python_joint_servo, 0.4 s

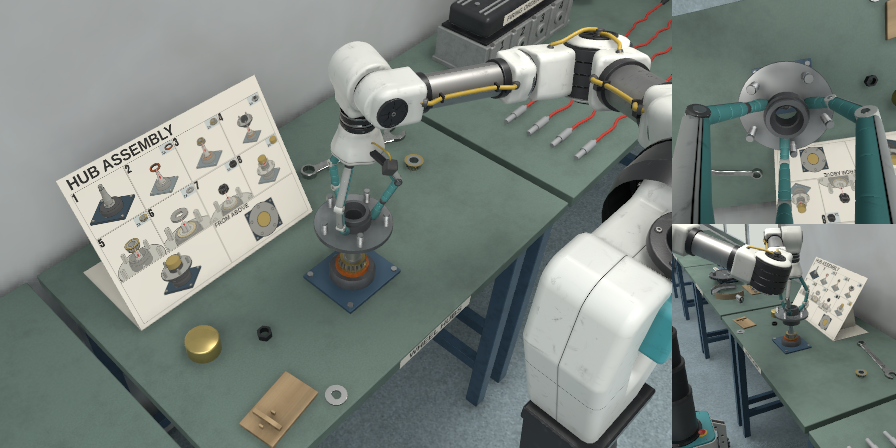R joints 65 42 -75 117 72 -96 19, 512 -133 158, 0 1 -100, 61 79 1, 54, tips 0 -30 198, 30 19 199, -29 18 199. Torso joints 479. Base. Camera -103 490 1043, 51 -48 -72, -68 -73 0
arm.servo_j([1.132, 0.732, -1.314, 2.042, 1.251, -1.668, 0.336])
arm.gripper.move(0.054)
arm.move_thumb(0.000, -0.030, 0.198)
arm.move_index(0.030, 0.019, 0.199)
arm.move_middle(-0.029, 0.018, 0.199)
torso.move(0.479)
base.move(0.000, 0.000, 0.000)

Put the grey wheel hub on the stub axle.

arm.servo_j([1.070, 0.726, -1.349, 2.007, 1.173, -1.606, 0.317])
arm.gripper.move(0.039)
arm.move_thumb(0.000, 0.011, 0.182)
arm.move_index(-0.024, -0.014, 0.172)
arm.move_middle(0.025, -0.013, 0.172)
